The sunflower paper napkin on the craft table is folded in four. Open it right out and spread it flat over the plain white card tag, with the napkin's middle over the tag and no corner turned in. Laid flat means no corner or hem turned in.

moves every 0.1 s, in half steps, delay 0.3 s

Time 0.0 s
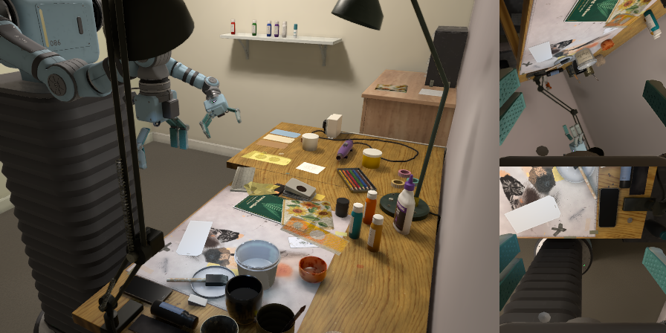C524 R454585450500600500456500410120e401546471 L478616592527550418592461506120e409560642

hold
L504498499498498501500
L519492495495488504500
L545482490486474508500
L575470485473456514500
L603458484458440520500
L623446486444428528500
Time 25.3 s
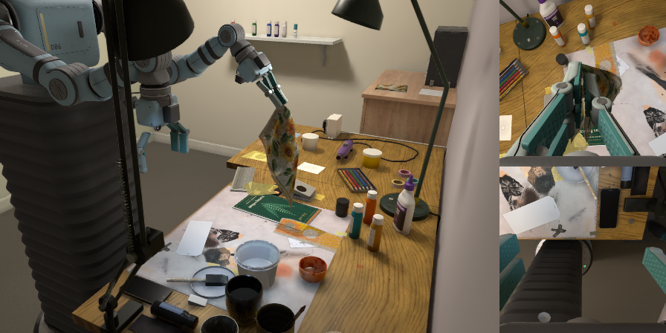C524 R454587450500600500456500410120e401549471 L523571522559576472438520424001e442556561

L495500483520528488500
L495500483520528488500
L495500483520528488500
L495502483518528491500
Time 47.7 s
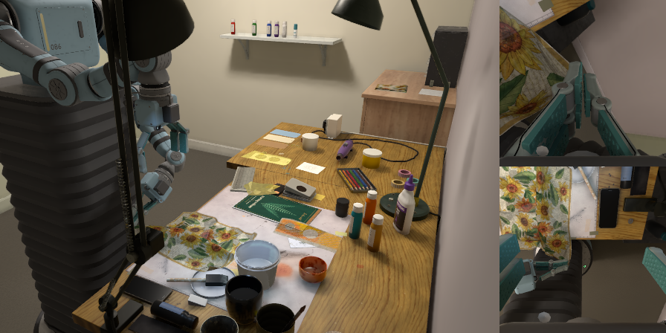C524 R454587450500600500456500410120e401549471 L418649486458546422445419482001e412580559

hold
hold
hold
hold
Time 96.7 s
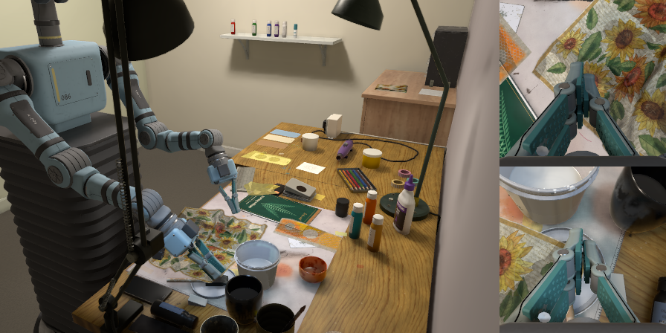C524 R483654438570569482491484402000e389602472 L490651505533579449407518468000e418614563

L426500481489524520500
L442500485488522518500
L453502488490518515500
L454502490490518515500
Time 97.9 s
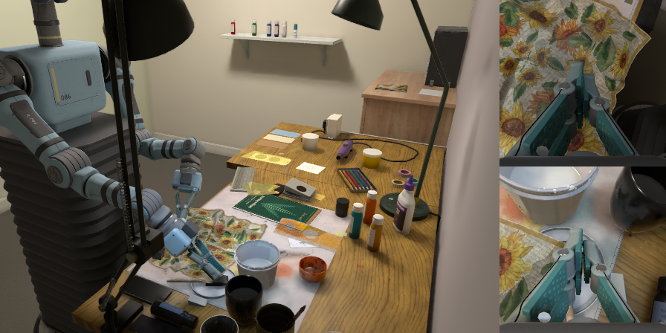C524 R483654438570569482491484402000e389602472 L451656496488571431401488505000e405620565

L488512510
L485512513501500502500
L485512513
L485512513
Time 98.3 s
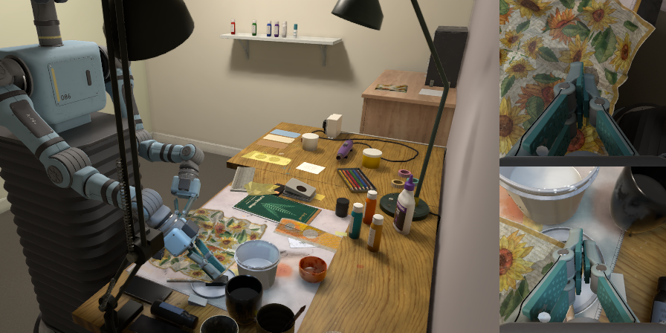C524 R483654438570569482491484402000e389602472 L449661497489569429401489505000e403621567

L487512512
L490508509
L497488511
L504464513504498501510
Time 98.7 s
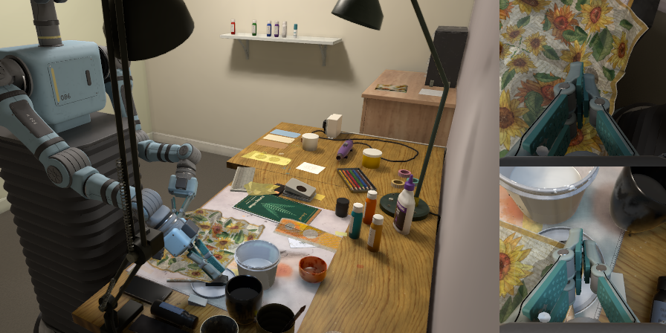C524 R482654438570569482491484402000e389602472 L447661499489569428401490505000e400622569

L513448515505496496507
L517448518507492496521
L523464523509486495500
L530478525512482492500
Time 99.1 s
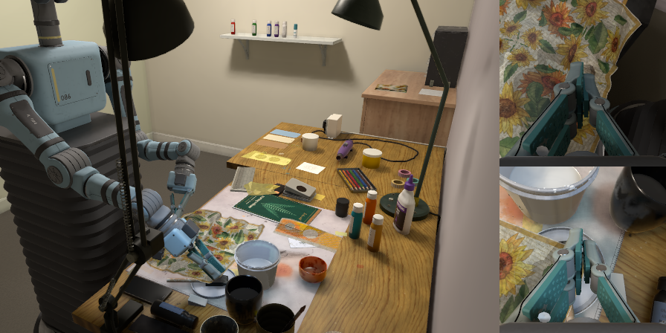C524 R483654438570569482491484402000e389602472 L446657502490570429401489504000e399623570

L534488526514482492500
L537488527514480492518
L535488530513480494500
L538488531512480492500
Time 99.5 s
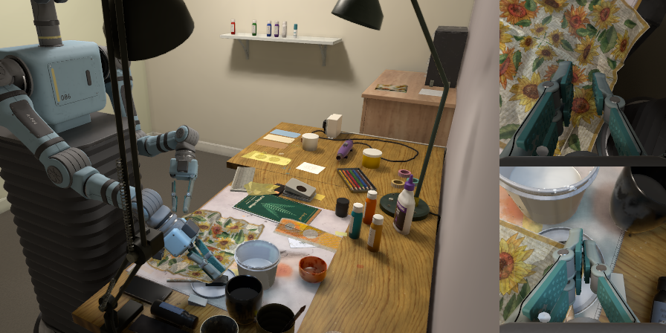C524 R483654438570569482491484402000e389602472 L451649507499575433400494494021e399623570

L538490531512480492500
L540490530513478494519
L553486541513476496500
L567482554512474497528
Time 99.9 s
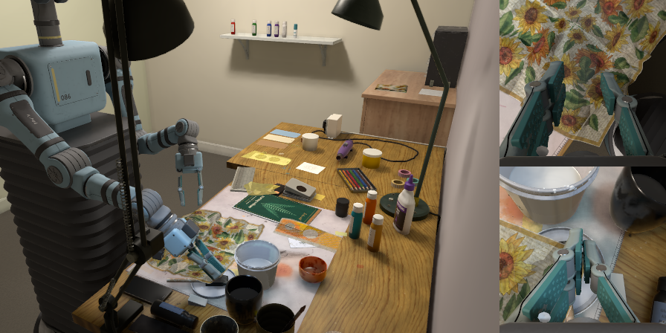C524 R483654438570569482491484402000e389602472 L459647513512580442402500480039e401622570

L570482557510472497500
L565484555508474498514
L549488540508480498500
L530492525506488498500
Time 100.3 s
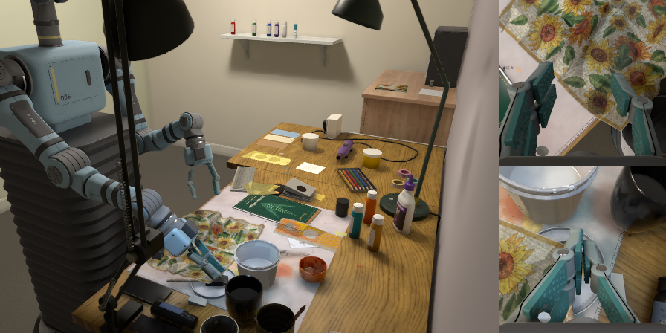C524 R483654437570569482491484402000e389602472 L470644522523585452407505464066e408621573

L513496511
hold
hold
hold
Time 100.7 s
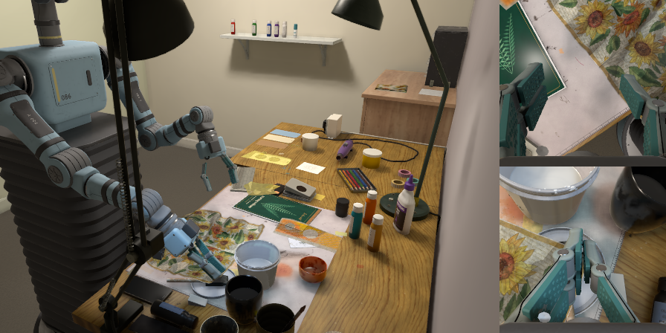C524 R483654438570569482491484402000e389602472 L481641531530587460413508451080e415619577

R500500500500500500510
R500502500500500500517
R500504500
R498504501500500500511
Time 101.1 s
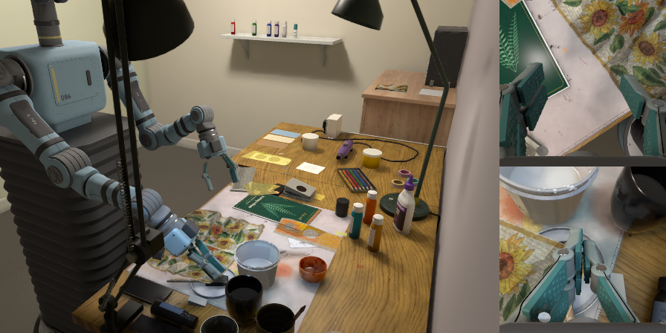C524 R483654438570569482491484402001e389602472 L481641531531587461413508451080e416619578

R496498501
R492490502500500500507
R487476504
R481464505500500500505
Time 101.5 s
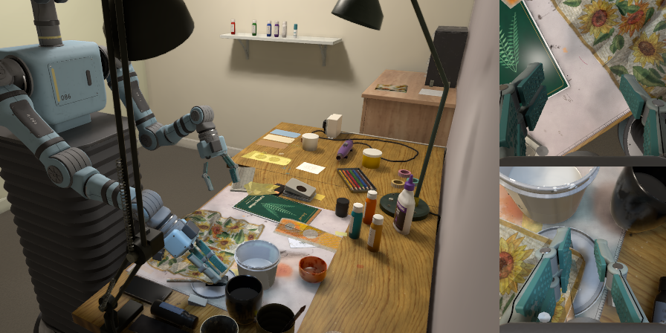C524 R483655438570569482491484402027e389602472 L481641531531587461413508451080e416619578

R478458504
R478458504
R483466505
R487478504
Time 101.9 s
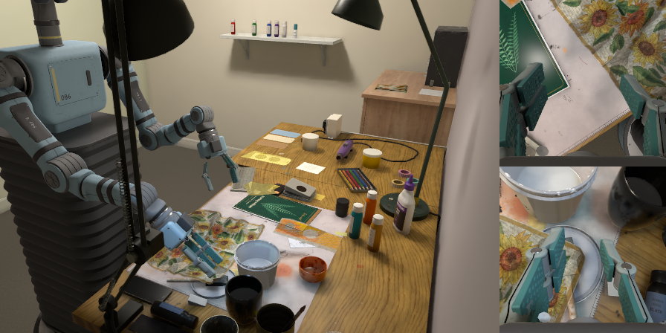C524 R479649439570569482491484402037e385606474 L481641531531587461413508451080e416619578

R494488502
R498496501500500500503
hold
hold
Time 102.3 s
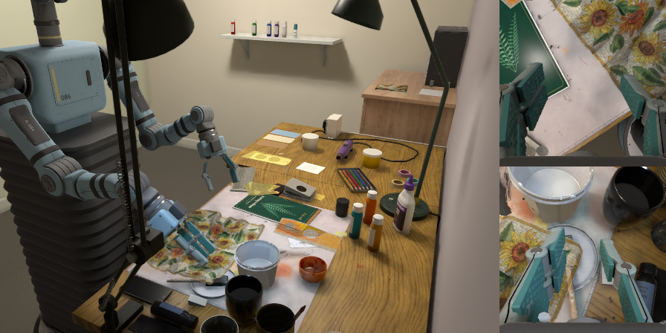C524 R475642439570569482491484402037e381610475 L481641531531587461413508451080e416619578

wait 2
L500498500
R502498499e502504499 Le501506498
Re504514499 L500498500e505514496
Re504522499 Le511520495
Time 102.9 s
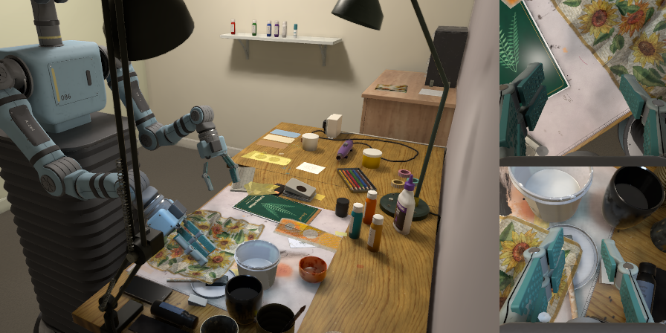C524 R475642439570569482491484402040e381610475 L481641531531587461413509451080e416619578

Re506526498 Le513524494
Re505530496 Le515526494
Re507532496 Le518528491
R500498500e509530495 Le518526491
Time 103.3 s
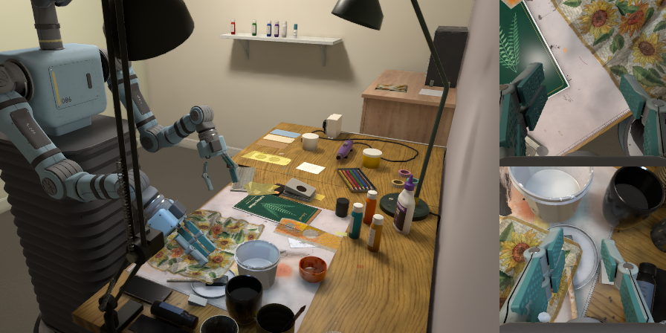C524 R476642439570569482491484402040e382612475 L481641531531587461413509451080e417621577

Re509528495 L500500500500500500500e518524491
Re507524496 Le516522491
R500500500e507518496 Le513516494
Re505512496 Le509510495
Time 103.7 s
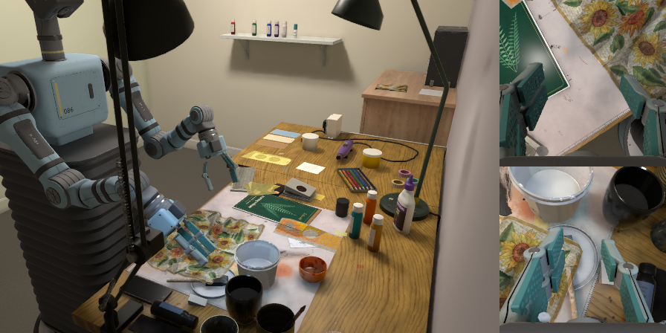C524 R476642439570569482491483402040e384621474 L481641531531587461413509451080e421629575

hold
hold
hold
R500502500
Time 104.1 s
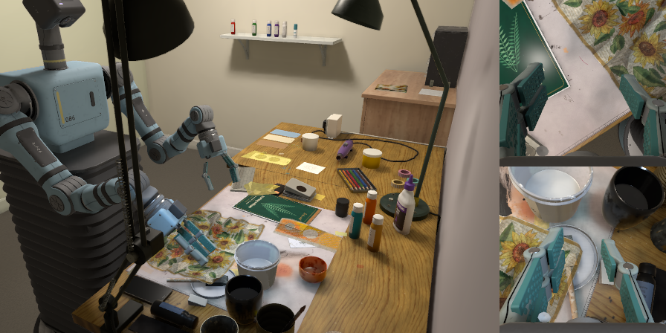C524 R476642439570569482491484402040e384623474 L481641531531587461414509450080e423631574

hold
hold
R507508502497498503496
R516518506491494507490
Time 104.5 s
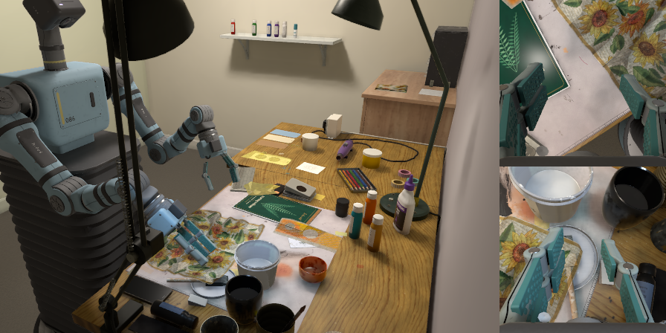C524 R476642439570569482491484402040e385623474 L481641531531587461414509451080e423631574

R528530511486492508500
R532536512484492509500
R522534506488494508500
R512528499493496504500
